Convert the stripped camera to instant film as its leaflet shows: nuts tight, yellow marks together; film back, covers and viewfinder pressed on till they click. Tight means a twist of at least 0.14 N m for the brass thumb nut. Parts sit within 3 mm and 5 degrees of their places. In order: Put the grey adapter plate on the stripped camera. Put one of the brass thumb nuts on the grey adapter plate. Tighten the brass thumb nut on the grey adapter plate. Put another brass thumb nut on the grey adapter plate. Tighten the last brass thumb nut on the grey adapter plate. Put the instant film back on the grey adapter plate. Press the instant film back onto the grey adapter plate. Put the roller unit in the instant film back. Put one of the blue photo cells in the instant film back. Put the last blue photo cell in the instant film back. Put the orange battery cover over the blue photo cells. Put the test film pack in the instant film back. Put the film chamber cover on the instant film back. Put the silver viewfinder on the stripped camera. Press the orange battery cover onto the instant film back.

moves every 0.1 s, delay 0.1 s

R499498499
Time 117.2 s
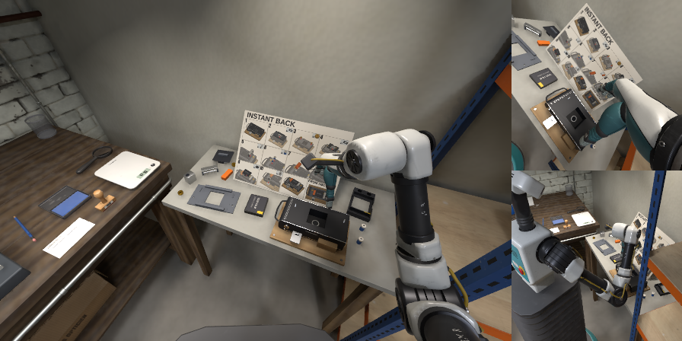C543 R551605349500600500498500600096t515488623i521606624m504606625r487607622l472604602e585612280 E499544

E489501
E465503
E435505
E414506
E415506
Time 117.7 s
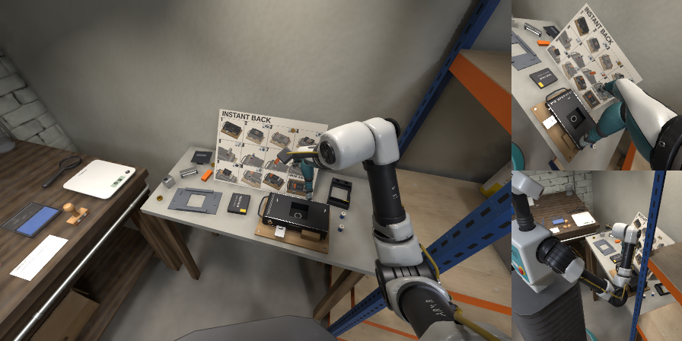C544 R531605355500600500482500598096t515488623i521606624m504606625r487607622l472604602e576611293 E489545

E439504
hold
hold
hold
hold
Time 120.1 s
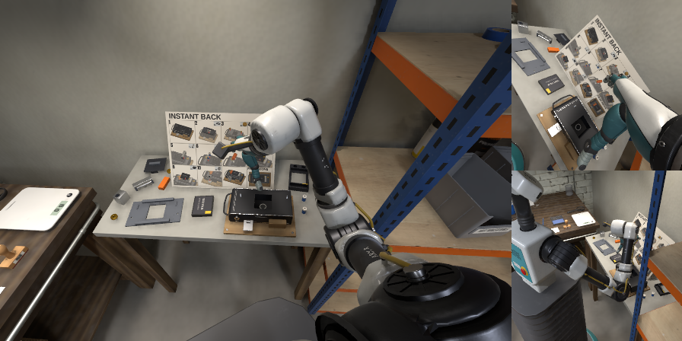C545 R499604358500600500457500590096t515464606i521630607m504630608r487631605l469625583e559611309 E474546

R498499499 B503497557
B504497564
B505497568
B505497574
B505496578
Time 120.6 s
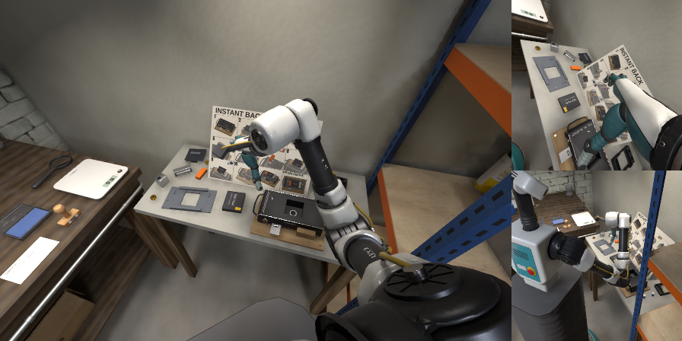C545 R498605358500600500457500590096t515464606i521630607m504630608r487631605l469625583e560611308 E474546

B505496580
B505496583
B505496586
B506496585
B506496585
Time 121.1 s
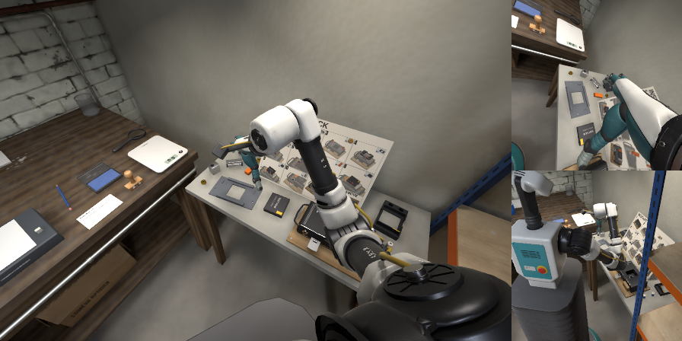C545 R498605358500600500457500590096t515464606i521630607m504630608r487631605l469625583e560611308 E474546

B505496583
B505496581
B505496579
B505497574
B505497571
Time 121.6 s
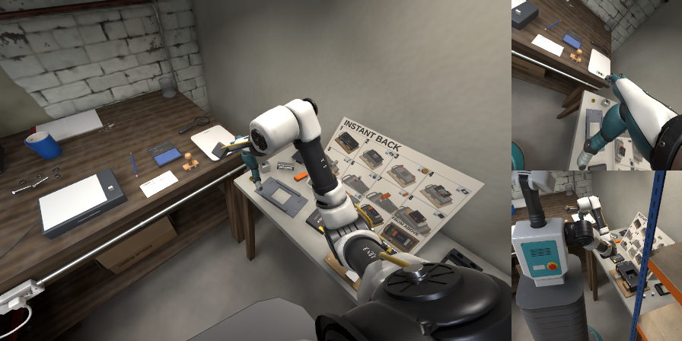C545 R498605358500600500457500590096t515464606i521630607m504630608r487631605l469625583e560611308 E474546

B504497566
B503497560
B503498553
B503498546
B503498538
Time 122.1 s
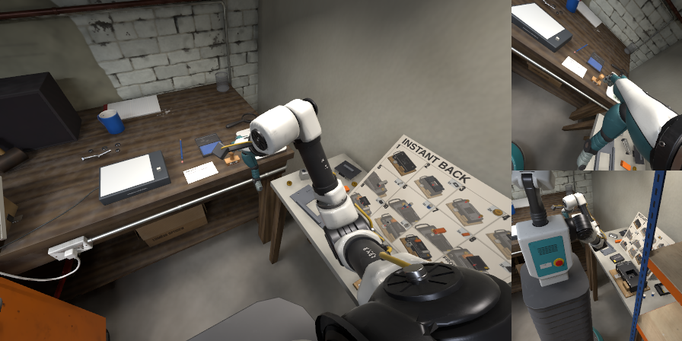C545 R498605358500600500457500590096t515464606i521630607m504630608r487631605l469625583e559611309 E474546

B502498530
B501499522
B501499513
hold
hold
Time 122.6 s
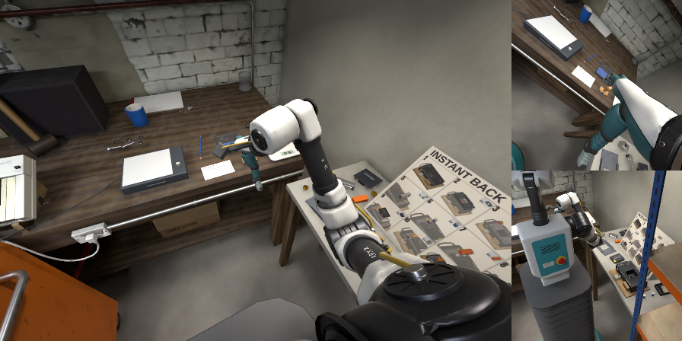C545 R499605358500600500457500590096t515464606i521630607m504630608r487631605l469625583e558611309 E474546

B500500500
hold
R498499498500500501500
R495499498499500504500
R493500497498501507500
R491500495497501509500
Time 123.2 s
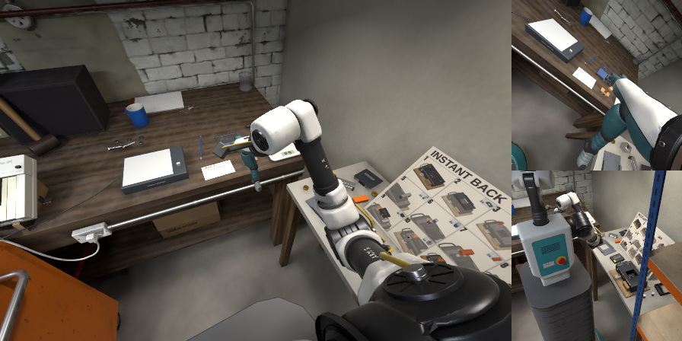C545 R497605358496600499457500590096t515464606i521630607m504630608r487631605l469625583e559611310 E474546

R489500494497501512500
R487499493495502515500
R485498491493503517500
R483496489491503520500
R483493488488504523500
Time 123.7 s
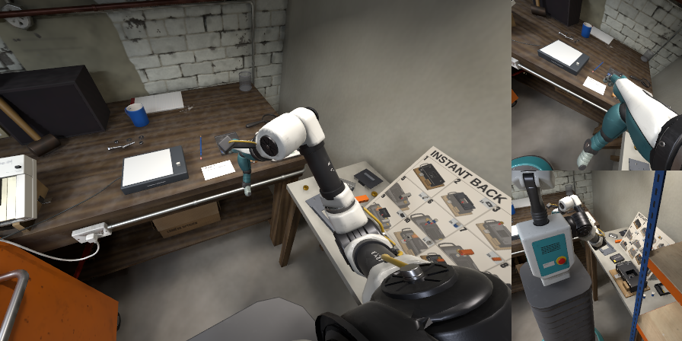C545 R490605355471595490461498592096t515464606i521630607m504631608r487631605l469625583e564612307 E474546

R484490487485506525500
R485485487482507527500
R486481487478508530500
R490476490474509532500
R494472493471511533500
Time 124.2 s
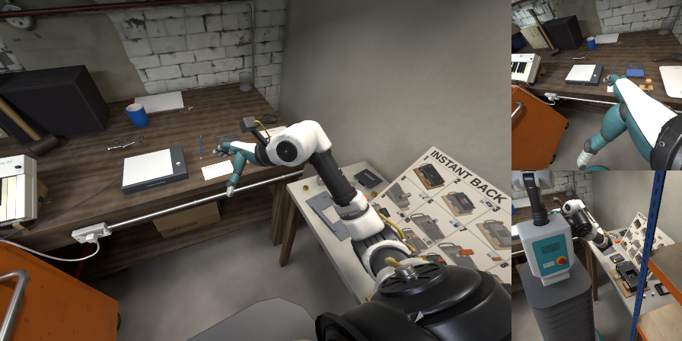C545 R481597348429564470471511595096t515464606i521630607m504630608r487631605l469625583e573612303 E474546

R500468499468512533500
R506466505464513534500
R512465513461514534500
R519466522458515535500
R526470530457516535500
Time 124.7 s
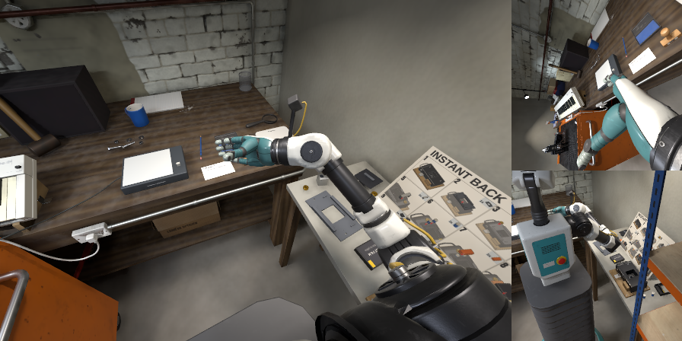C545 R483577351404491474473552581096t515464606i521630607m504630608r487631605l469625583e585608297 E474546

R533475538456517535500
R540482544455517536500
R545491547456518535500
R550501550456519534500
R553510549458520534500
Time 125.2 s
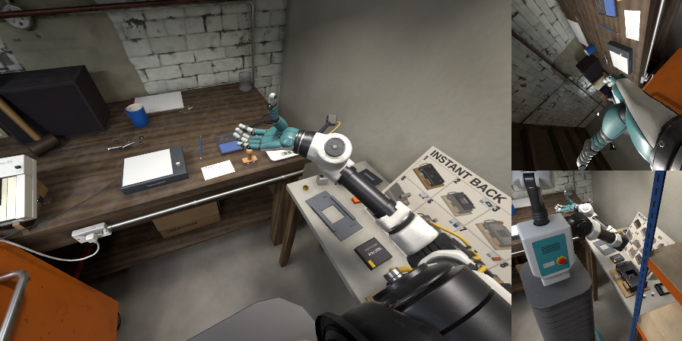C545 R505566375431437535448577537096t515464606i521630607m504631608r487631605l469625583e596602292 E474546

R555518546460521533500
R557525542463522532500
R556530536466522530500
R554534529469522528500
R552535522472522526500
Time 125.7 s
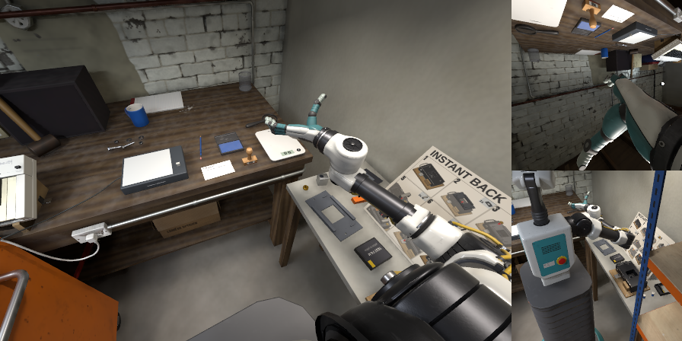C545 R537579400489457590418554516096t515464606i521630607m504631608r487631605l469625583e604595288 E474546

R549536516474522524500e510487497
R544533510478521520500
R540536506481520518500
R534525504485517515500
R528521501487515513500
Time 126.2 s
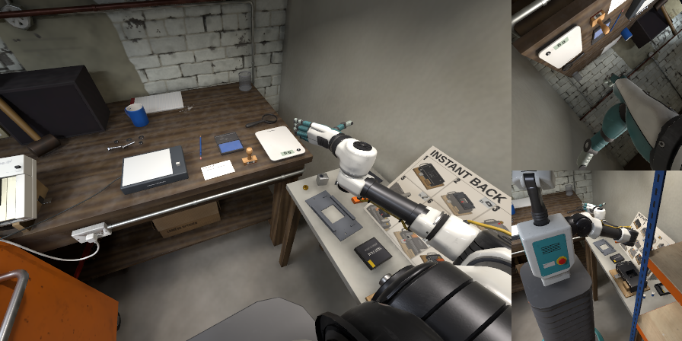C545 R563599407533500594410529532096t515464606i521630607m504631608r487631605l469625583e608590286 E474546

R523518499490513510500
R517513498493510507500
R511508498495506504500
R504504499497503502500
R500500499
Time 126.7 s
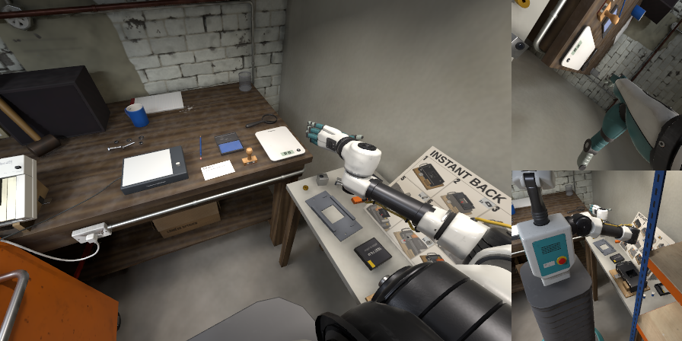C545 R574609406548520586413522544096t515464606i521630607m504631608r487631605l469625583e610587286 E474546

hold
R499498500500500500500
R499499500
R500499499499501500500t500506506i500490508m500490508r500490508l502493508
R502501498498504499500t500512510i500487510m500488510r500487510l503491510
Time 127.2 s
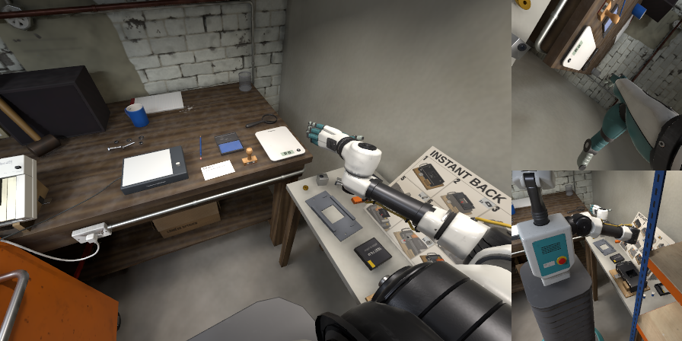C545 R574609406548520585413522544096t515464606i521629607m504630608r487631605l469625583e610587286 E474546

R506504496495508498500i500487510m500488510r500487510l502492509
R509507494491511498500t500509506i500495504m500495504r500495504l501492507
R510508492488513498500t500506503i500496503m500495503r500496503l500496504
R510509490486512498500t500504502r500497502l500497503
R509510488484511498500t500500501i500495502
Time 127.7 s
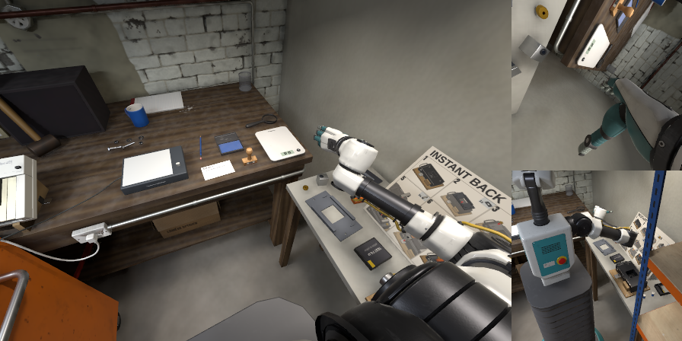C545 R580613403563530572422531555096t515478617i521616619m504617619r487617616l472613596e607592287 E474546

R509509487483509498500t500493496i500499501
R507509487482507500500t500499499
R506509486481506501500t500507502i500498501m500498500
R505509486481504501500t500520507i500490503m500495501
R503509485481502502500t500501501i500500499m500500501
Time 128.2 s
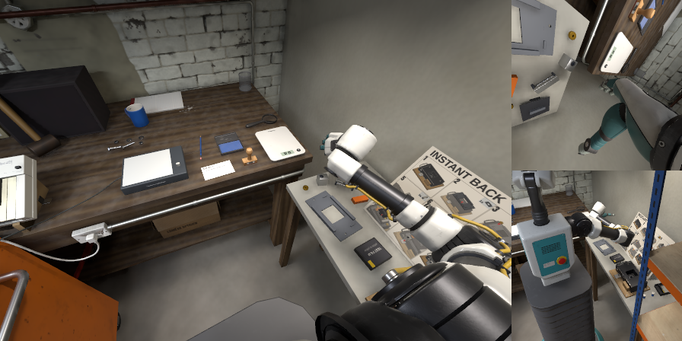C545 R584620395571549550430549551096t515480618i521612621m504614620r487615617l472612597e603594291 E474546

R502509485481501503500t499500500i500500499m500501500
R501509484481499504500t500490496i500506498m500503500
R500509484482498505500t500496498
R499509484483496506500
R498510485483495507500
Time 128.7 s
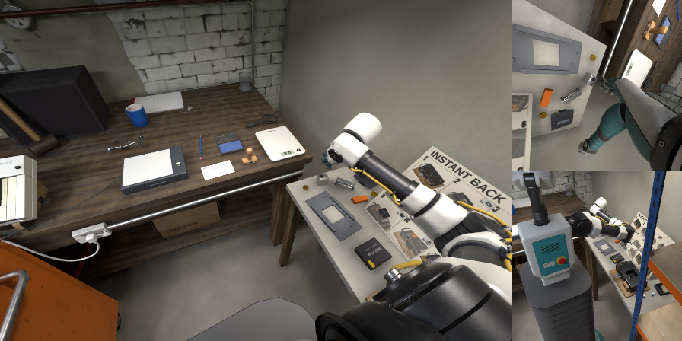C545 R585626386567567532426559532096t515480618i521613620m504615621r487615617l472612597e604589295 E474546

R498510485483494508500
R497510485484493509500
R496511485486492509500
R495512485487491510500
R495512486487490511500
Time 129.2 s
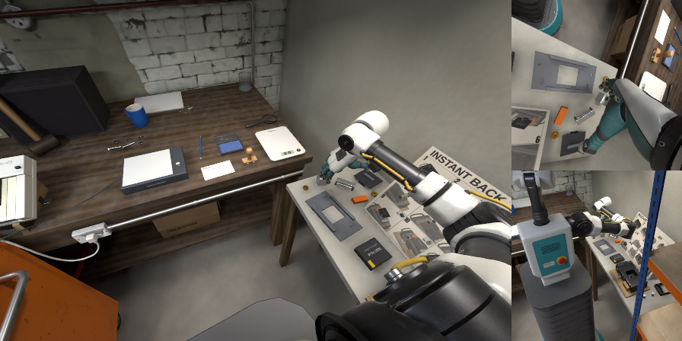C545 R584633378552583518415552505096t515480618i521614620m504615621r487615617l472612597e606584297 E474546

R496511486488490511500
R495513486489490511500
R495513487490489512500
R494514487491489513500
R495515487492489513500
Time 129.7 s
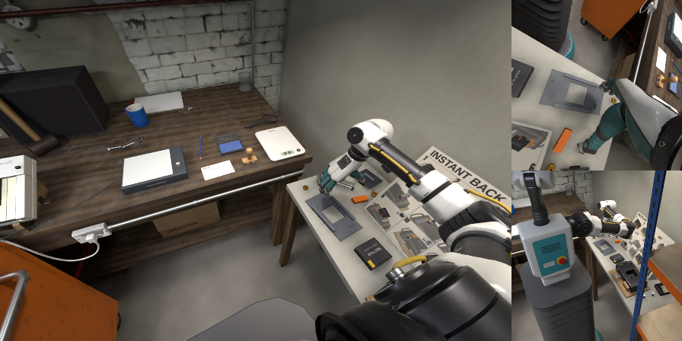C545 R581641371531595509408532479096t515480618i521614620m504615621r487615617l472612597e605584298 E474546

R495515488493489513500
R495516488493488513500
R495517488494488514500
R495516489495489513500
R496511492497492510500
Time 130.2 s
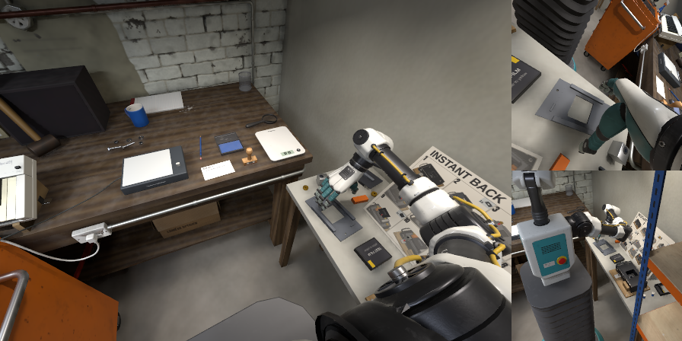C545 R577650364505600501410505457096t515480618i521614620m504615621r487615617l472612597e600590299 E474546

R497506495499495506500
R498503496
R499501498500499501500
hold
R499498499
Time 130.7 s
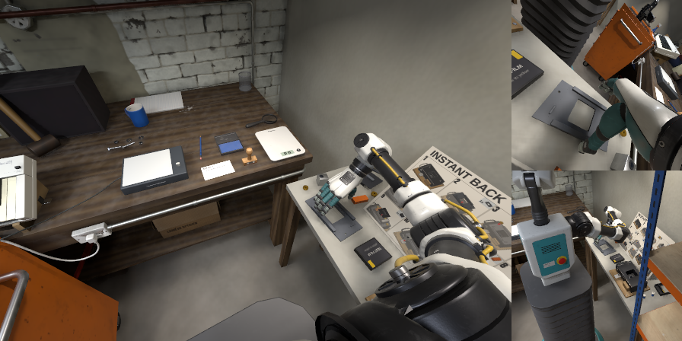C545 R576654363497600499413497451096t515480618i521614620m504615621r487615617l472612597e597593300 E474546

hold
hold
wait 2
R499497498
R499496498
hold
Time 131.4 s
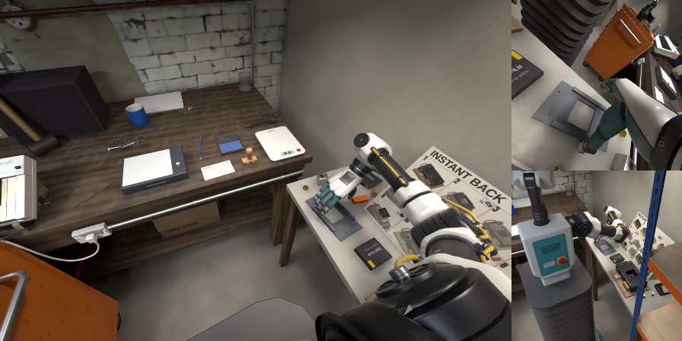C545 R576653362497600499413497451096t515480618i521614620m504615621r487615617l472612597e597593300 E474546

hold
hold
R499509499
R500520499
R499524499
R499521499500500499500
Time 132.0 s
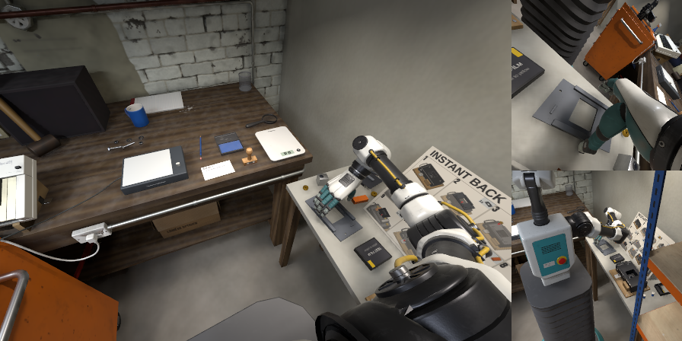C545 R576657362497600499413497451096t515480618i521614620m504615621r487615617l472612597e595595301 E474546

R499515499
R499509499
hold
R499500499500500500500
R500498499
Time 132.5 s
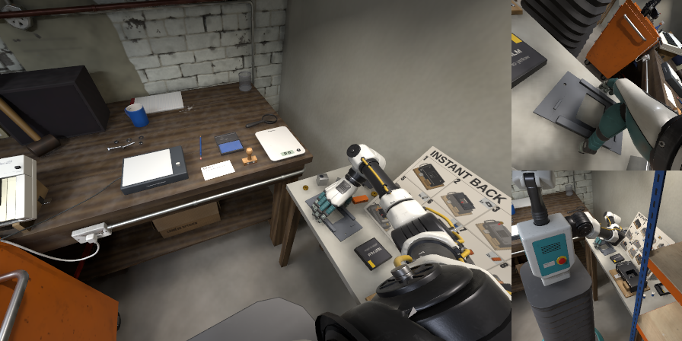C545 R576665362498600498413497451096t515480618i521614620m504615621r487615617l472612597e591600302 E474546

hold
Rt500504503i500495503m500494503r500495503l500496503
hold
Rt500505503i500494503m500494503r500494503
Rt500506503i500494503m500495502r500494502l500493505
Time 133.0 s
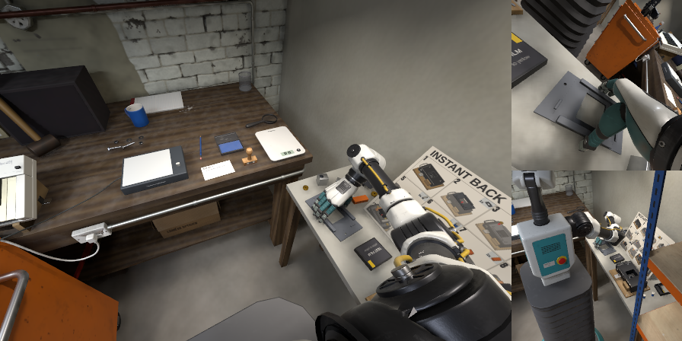C545 R576665362498600498413497451096t515482621i521610622m504610624r487610620l472609599e590600302 E474546

Rt500505502i500495502m500495501r500495501
Rt500506502i500499500m500495501r500496501
Rt500501500i500501499r500494501
Rt500506502i500498501m500498501l501498501
Rt500515504i500493503m500496501r500498501
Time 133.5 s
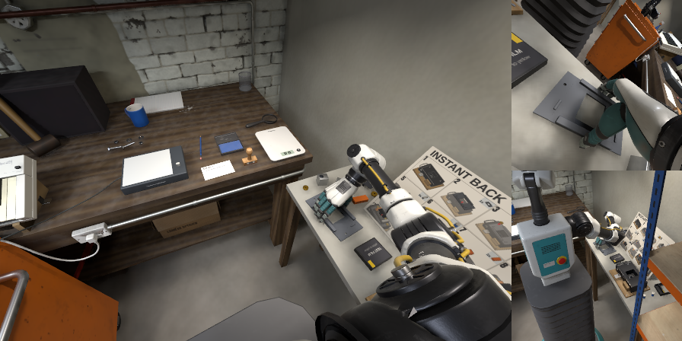C545 R576665362498600498413497451096t515485622i521607623m504605625r487604621l472602603e590600302 E474546

Rt500525505i500489504m500494501r500498501
Rt500525505i500489503r500497501
Ri500489503m500493501l500499501
hold
hold
R496491499500503500500
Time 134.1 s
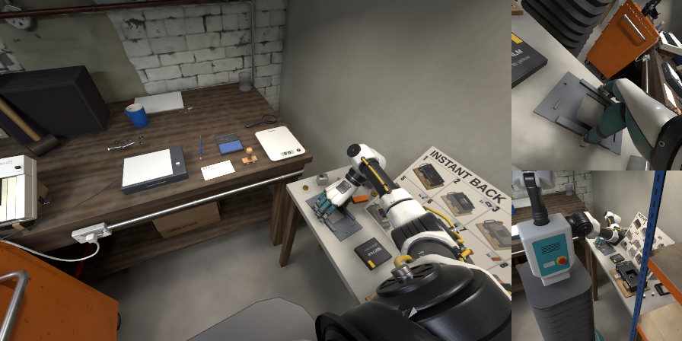C545 R576665363498600498413497451096t515488623i521605624m504605625r487605622l472600605e591599302 E474546

R491484499500506500500
R484483499500512500500
R478487498500517500500
R475490497500519500500
R473491498500520501500t498523504i500488503m501492500r501496501
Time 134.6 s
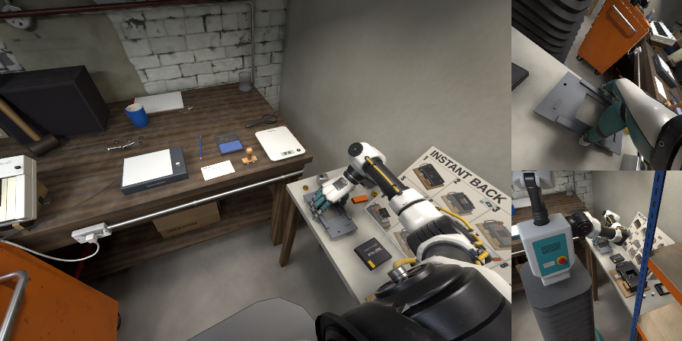C545 R571660362498600499406498466096t516488623i521606624m504605625r487605622l473599605e597596297 E474546

R473491498500520501500
R473491498500520501500
R474491499500519501500
R474491499500519500500
R476491499500519500500
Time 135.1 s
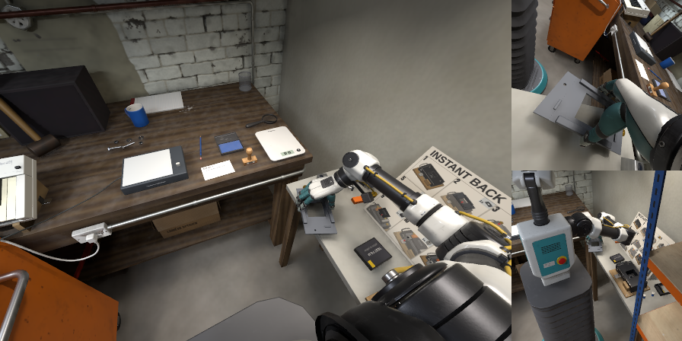C545 R557656362497600499400497501096t515488623i521605624m504605625r488605622l473599605e605591291 E474546

R477491499501520500500
R480491499501520500500
R482491498500520500500
R484491499500519500500
R486492499500520501500
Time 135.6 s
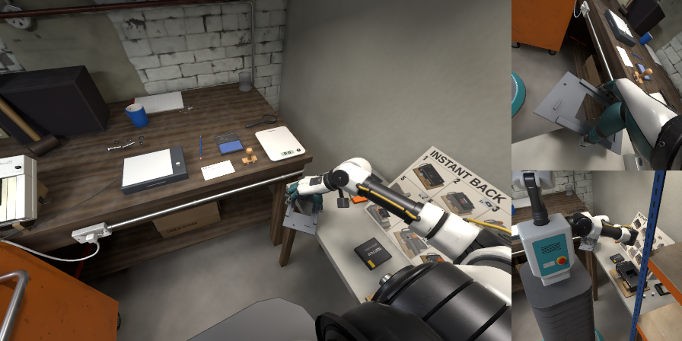C545 R546652362498600501407498536096t515488623i521605624m504605625r488605622l473599605e608590286 E474546

R488492499500520500500
R490492499500520500500t500522504i499489503m500492501
R492492498500520500500
R495492499500520500500
R497491499500520500500
